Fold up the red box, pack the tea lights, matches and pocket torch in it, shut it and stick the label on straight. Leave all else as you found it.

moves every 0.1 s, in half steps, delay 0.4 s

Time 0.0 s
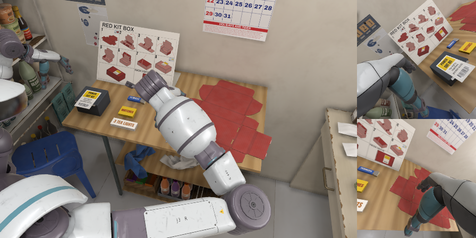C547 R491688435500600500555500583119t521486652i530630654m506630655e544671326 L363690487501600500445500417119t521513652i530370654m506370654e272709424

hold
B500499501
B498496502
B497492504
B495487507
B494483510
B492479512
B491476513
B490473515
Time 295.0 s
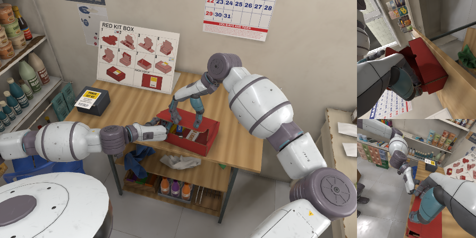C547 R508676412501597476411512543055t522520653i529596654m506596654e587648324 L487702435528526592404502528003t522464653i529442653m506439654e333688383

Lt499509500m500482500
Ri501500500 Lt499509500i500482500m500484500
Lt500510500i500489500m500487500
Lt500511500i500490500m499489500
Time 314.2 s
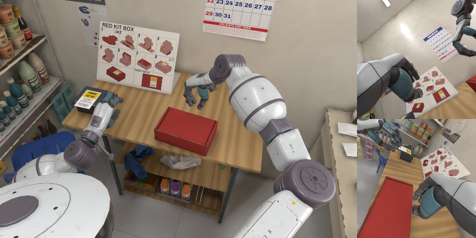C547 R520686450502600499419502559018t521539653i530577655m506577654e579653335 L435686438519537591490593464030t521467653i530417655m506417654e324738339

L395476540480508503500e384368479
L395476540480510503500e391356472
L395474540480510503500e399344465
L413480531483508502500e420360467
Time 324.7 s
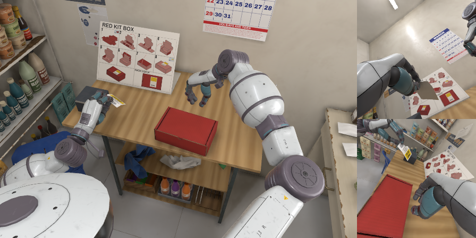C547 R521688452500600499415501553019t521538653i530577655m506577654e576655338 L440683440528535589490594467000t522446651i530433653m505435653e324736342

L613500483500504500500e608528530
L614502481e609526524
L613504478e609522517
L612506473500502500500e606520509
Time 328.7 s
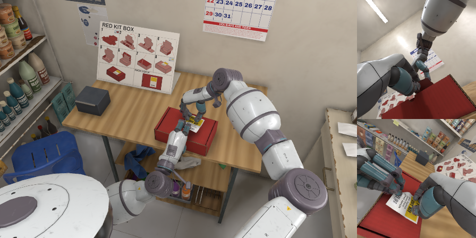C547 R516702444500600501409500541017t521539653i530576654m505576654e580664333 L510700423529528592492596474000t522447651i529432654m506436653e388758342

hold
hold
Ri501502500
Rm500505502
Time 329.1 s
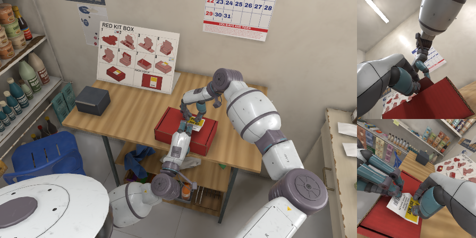C547 R516702444500600501409500541018t521539653i530577655m506576654e580664333 L512700422525528593493596473000t522447651i529432654m506437652e393759341

L501502503
hold
hold
Ri499501500 L498502504499502502500
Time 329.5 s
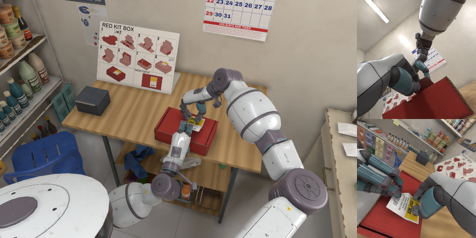C547 R516702444500600500409500541018t521539653i530578655m506577654e580664333 L512700422525528593493596473000t522447651i529432654m506437652e393759341

L494502503e484496509
L494502503500502500500
Ri500500501
hold
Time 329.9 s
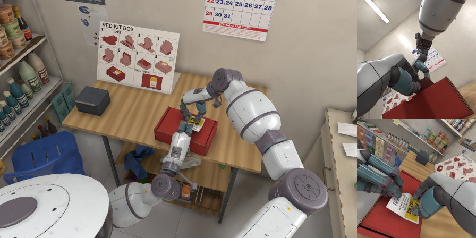C547 R516702444501600500409500541018t521539653i531578655m506577654e580664333 L512700422525528593493596473000t522447651i529432654m506437652e392759341

Ri500499500
Rm500505502
R502516501501500503500
R503518499502500508500t500500501 Lt501492497
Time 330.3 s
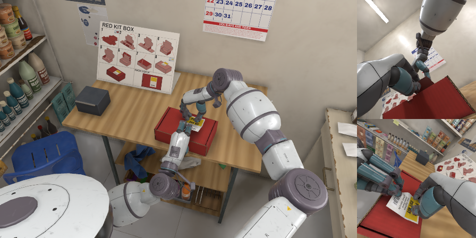C547 R516702444500600500409500541018t522539653i530578655m506577655e580664333 L511700422526528592493596473000t523447651i529432654m506437652e391759342

R503520499504500509500
R502522501502500508500
Rm500501501
Rt500498500m500497499
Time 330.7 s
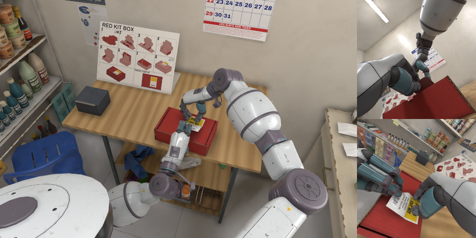C547 R516702444499600501409498541018t522539653i530578655m506578655e581665332 L511700422526528592493596473000t523447651i529432654m506437652e390759342

Rm500496498
Rt499498500m500496498
Lt501494498i500507498
Lt500498499i500502499
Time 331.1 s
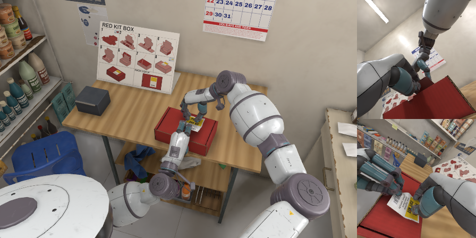C547 R516702443495600503409494541019t522540654i530578655m506582657e581666331 L511700422526528592493596473000t523448651i529432654m506437652e390759342

Rt499498501 Lt500501500i500499500m500499500
hold
Lt500501500i500499500m500498500
Rt499497501 Lt500501500i500499500
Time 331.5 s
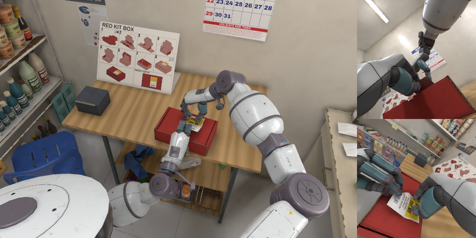C547 R516702443495600503409495541018t522539653i530578655m506578655e581666331 L511700422526528592493596473000t523448652i529432654m506437652e390759342

Lt500503500i500497500m500497500
Lt500508500i500494500m500492501
Lt499511501m500491501
Lt499511502i500497501m500493502
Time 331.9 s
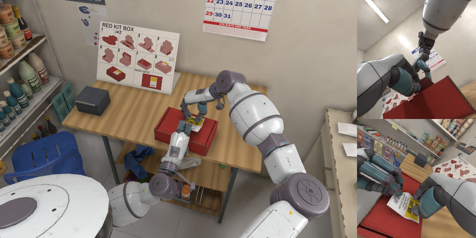C547 R516702443495600503409495541018t521539653i530578655m506577654e581666331 L511700422526528592493596473000t522449652i529430654m506435652e390759342

Lt499509502m500496501
Lt499509502
Lt499509501i501500500
Rt499496501
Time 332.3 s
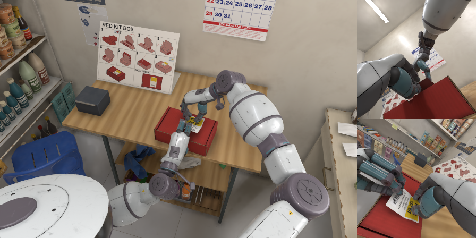C547 R516702443495600503409495541018t521539653i530578655m506577654e581666331 L511700422526528593493596473010t522456652i529425654m506427653e390759342

hold
hold
Lt498509502
L499510502
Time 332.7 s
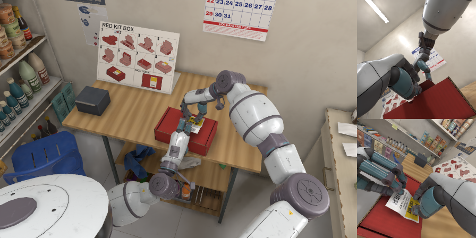C547 R516702443495600503409495541018t521539653i530578655m506577654e581666331 L511699422526528592493596473015t522459652i530424655m506424654e391759342

Rt500496500 L494506486
L486502467
L481506451499502502500
Rt499496501 L478514448495502502500t499502500e472514472
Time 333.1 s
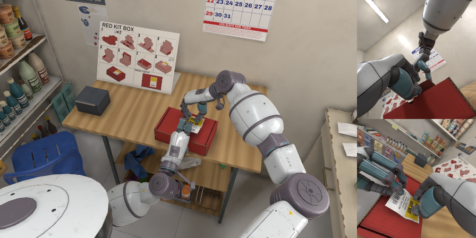C547 R516702443495600503409495541018t521539653i530578655m506577654e581666331 L511699422526528592493596473016t522460653i530424655m506424654e391759342

L484538458484506505500e468512474
L490562472475510509500t500501500e467510478
Rt499496502 L491574484469512511500t501496499e466508482
L494572490469512511500t501495499e470504489
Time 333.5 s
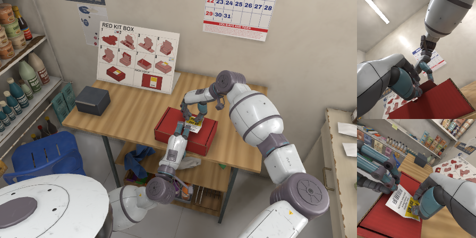C547 R516702443495600503409495541018t522539652i530578655m506577654e581666331 L507699414527528592492596473020t521464654i530424655m506424654e387761337

L500550504478508507500e484498501
L506526519487504502500t501497500
L509510518495502502500
hold
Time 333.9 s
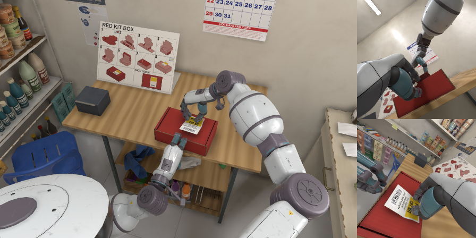C547 R516702443495600503409494541018t522539653i530578655m506577654e581666331 L505714407531548582483588455018t521463653i530424655m506424654e380763334

hold
Lm500499501
hold
hold
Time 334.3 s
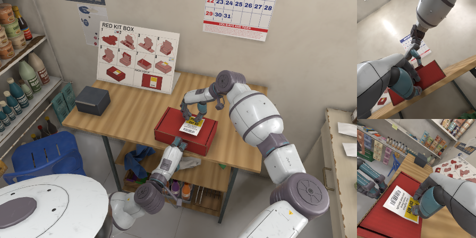C547 R516702443495600503409495541018t522539653i530578655m506577654e581666331 L506717410532553579480585451015t521460653i530424655m506425654e380762335

L503504504
hold
Rt499495501
Lm499499500
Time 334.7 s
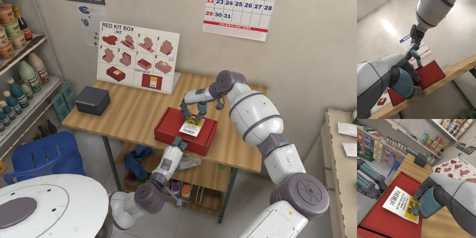C547 R516702443495600503409495541018t522539653i530578655m506577654e581666331 L506717410532553579480585451015t521460653i530424655m506424655e380762335

hold
L502504505
Lm500499500
hold
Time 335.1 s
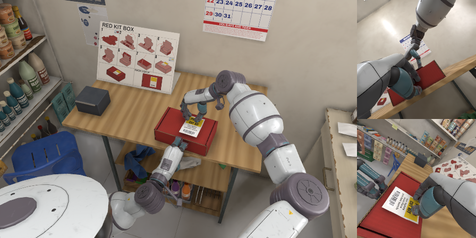C547 R516702443495600503409495541018t521539653i530578655m506577654e581666331 L506717410532553579480585451015t521460653i530424655m506424655e380762335

hold
hold
hold
hold
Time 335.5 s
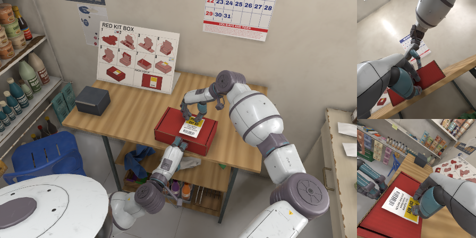C547 R516702443495600503409494541018t521539653i530578655m506577654e581666331 L506717410532553579480585451015t521460653i530424655m505424654e380762335

R502526492498498499500
R500530482496498495500 Lm501498501
R494530472
R489528465496500498500t504492502
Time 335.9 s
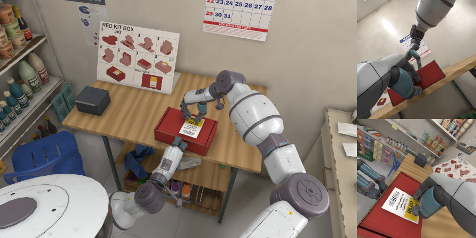C547 R516702443495600503409494541018t521539653i530578655m506577654e581666331 L506717410532553579480585451015t521460653i530424655m505424654e380762335

R488528458t506492502e522508471 L503504504
R486528454t509493502e523506469
R486528454t512492503
R486526454t514492503 Lm499498501
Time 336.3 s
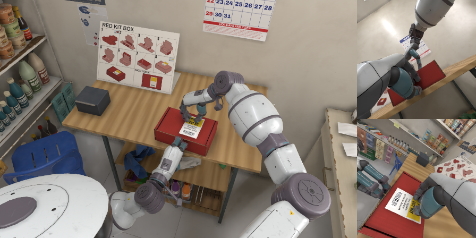C547 R515703439499600501409498540017t514540652i529576654m506577654e583665329 L505717410532553579480585451015t521460653i530424655m506424654e380762335

R485524456t515492503
R487522457t516491503
R493506471t515491502 Lm500498501
R503490495t514491502
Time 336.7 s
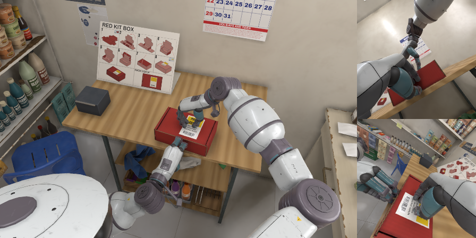C547 R512703432499600502408499540016t514540652i530577654m506577654e587665324 L505717410532552579481585451015t521460653i530424655m506424654e380762335

R528482537e489490517 Lm500498501
R548480573t495503500e476484537
R557496589t491506499e464490551
R554514585t491506499e460502549
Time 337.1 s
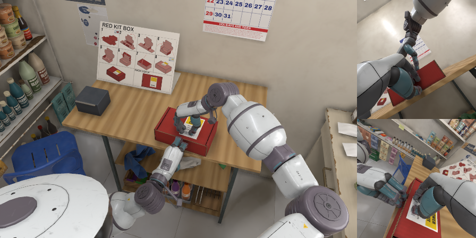C547 R510703425499600501408499540022t528535654i530577655m506577654e589665321 L506718410532553579480585451016t521460653i530424655m506423655e380762335

R536528555e472510531 Lm500501499
R513534518e492514507
R494528486 Lm500501499
R487528468 Lm500501500
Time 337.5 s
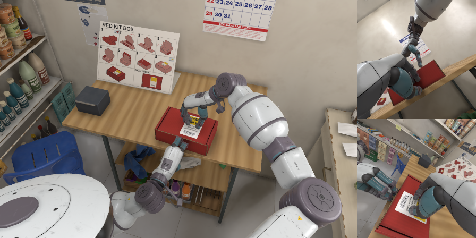C547 R521701441498600500408498540020t523537654i530577655m506577654e582664330 L506718410532553579480585451016t521460653i530424655m506422655e380762335

R484528462t501499500
R482528457t506498501
R481526454t509498501
R481526454t510497502e524508467
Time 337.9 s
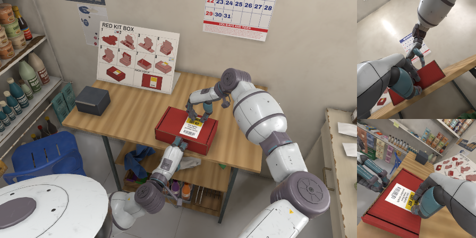C547 R522702442499600500409499540017t517540653i530577655m506577654e583665330 L506717410532553579480585451016t521460653i530424655m506423654e380762335

R481526454t511497502
R481524454t510496502m500501501
R481524454t511495502
R482524457
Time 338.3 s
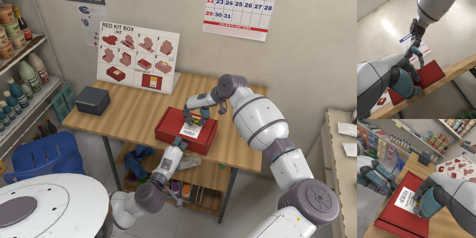C547 R518703433499600501409499540015t516541652i530577654m506577654e587665324 L506718410532553579480585451016t521460653i530424655m506424655e380762335

R489524469t508495502
Rt507494502
Rm500502501
hold
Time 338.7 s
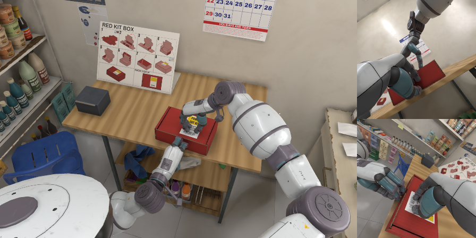C547 R515703425499600501408499540016t522541653i530577655m506577654e591665319 L506718410532553579480585451016t521460653i530424655m506424655e380762335

R499522497t505494501
R502520505496500495500t503494501
R505518516492500489500
R511518531494500490500t500495501
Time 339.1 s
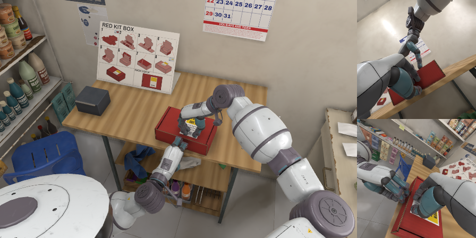C547 R514703424499600501408499540017t524540653i530577655m506577654e591665318 L506718410532553579480585451016t521460653i530424655m506424655e380762335

R517518541t497500500e481494526
R521518545t495503499m500504502
R521520545t495504499i500503501
R520520544i500504501m500505502
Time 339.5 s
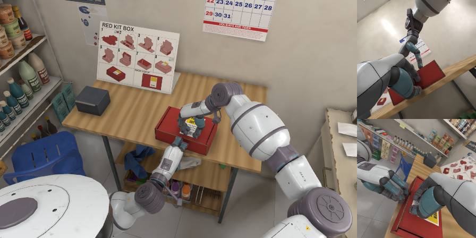C547 R514703426504600498408504540021t527534654i530575654m506575653e588664322 L506717410532553579480585451016t521460653i530424655m506424655e380762335

R521520545m499506503
R521520545t500501500i500505502
R517522545i500505502m499507503
R498522538e478496525
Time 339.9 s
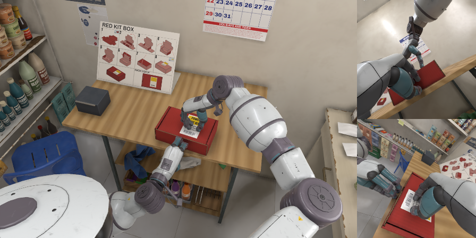C547 R518703434503600497408504540017t522537653i530574654m506575653e584664328 L506717410532553579480585451016t521460653i530424655m506424655e380762335

R477524522i499506502m499507504
R471524496i499508502
R473522470i500510502
R476522456i500511503m500510505
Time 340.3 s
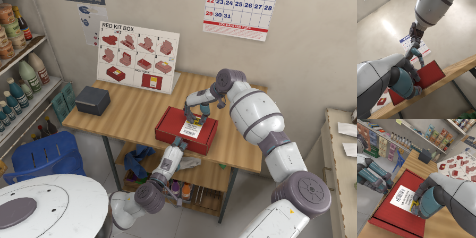C547 R520703443503600498408504540016t521538653i530574654m506576653e580663333 L506717410532553579480585451016t521460653i530424655m506424655e380762335

R479524450i501510502
R480524449e524504472
R481524449m501508503
R481524449i501504501
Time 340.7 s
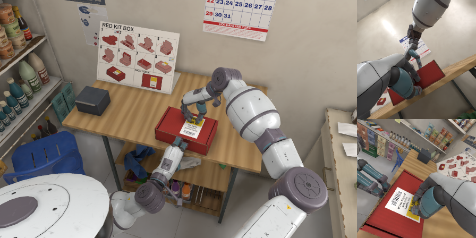C547 R516703440504600498409504540017t521538653i529576654m505576654e582663332 L506718410532553579480585451016t521460653i530424655m506424655e380762335

R482524452i501502501
R486524466i501500501
Rm500505502
Ri500499500m500504502
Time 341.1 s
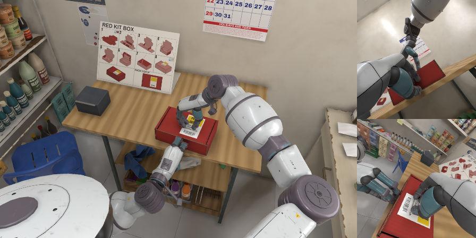C547 R511703430504600499409504541021t521538653i530582655m506579655e586663325 L506718410532553579480585451016t521460653i530424655m506424655e380762335

Ri500499500
R500516496t500498500i500501500m500505502 L499500497t500502500i500498500m500499500
R503482495t500495500i500504500m500510502 L486484470t500505500i500494500m500495500
R506444489t500492500i501509499m500514501e502466501 L472464447t500508500i500491500m500492500e483502484
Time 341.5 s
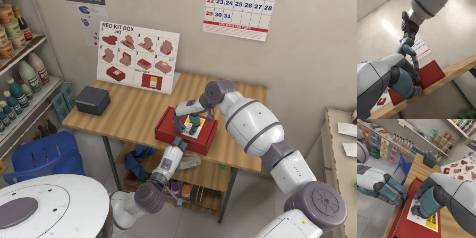C547 R510703426503600499409503541021t521538653i530580656m506579655e588663323 L506718410532553579480585451016t521460653i530424655m506424655e380762335

R517416477t500490500i500509499m500512499e511456488 L453446448t500510500i500490500m500490500e473496495
R530412461t500489500i500509499m500506498e520460470 L438436467t500511500i500489500m500489500e465490506
R541426452e529470459 L431438486t500510500i500491500m500491500e460488515
R549432449m500499499e530472452 L430438495t500506500e459484521
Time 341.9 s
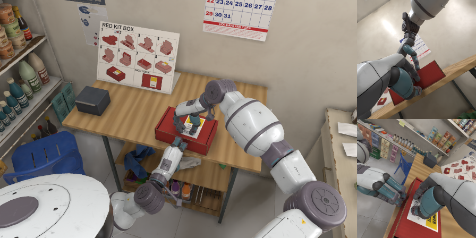C547 R511698425504600497409505540032t521534653i530584655m506588657e588661323 L503714404532553578480585451025t521465653i530419655m506419655e378763333

R551436446e529476450 L429436497e459480526
R545436449e525478452 L433438494e465480524
R527460467 L457460495
R511486488
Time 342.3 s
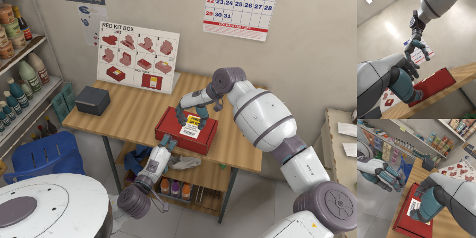C547 R518682416505600498409505540050t521524653i530593654m506594655e593654315 L489701400532553578480585451049t521476653i530407655m506407655e370760336

R502502501 L500502504
hold
L500500500
hold
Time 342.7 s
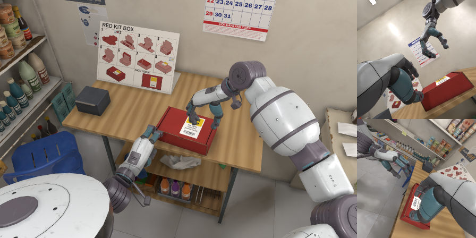C547 R524673408504600498408505540050t521523653i530593654m506593654e597651309 L480693398532553578480585451050t521477653i530407655m506407655e365758339

L499498497
R501500498 L499498497
L499498497
hold
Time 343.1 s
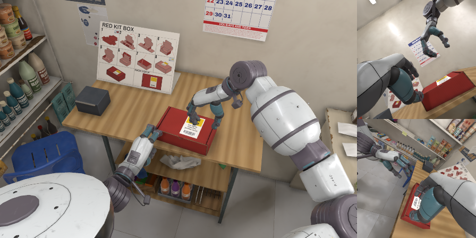C547 R525673409504600497408505540050t521523653i530593654m506593654e597651309 L480693399532553579480585451050t521477653i530407655m506407655e365758339

hold
hold
L500500500
hold
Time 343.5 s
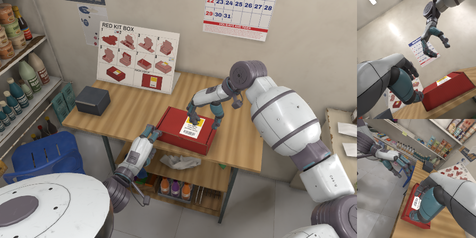C547 R525673408505600497408505540050t521523653i530593654m506593654e597651309 L480692399532553579480585451050t521477653i530407655m506407655e365758339

hold
hold
hold
hold
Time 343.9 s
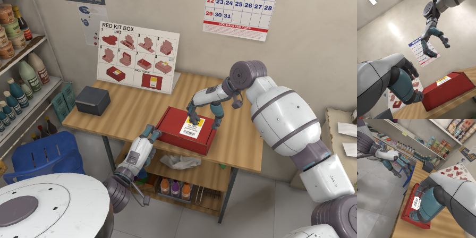C547 R525673408505600497408505540050t521523653i530593654m506593654e597651309 L480692398532553579480585451050t521477653i530407655m506407655e365758339

hold
hold
hold
hold
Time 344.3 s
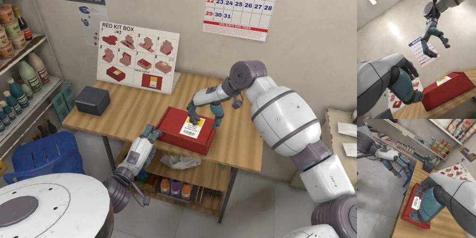C547 R525673408505600497408505540050t521523653i530593654m506593654e597651309 L480692398532553579480585451050t521477653i530407655m506407655e365758339

done
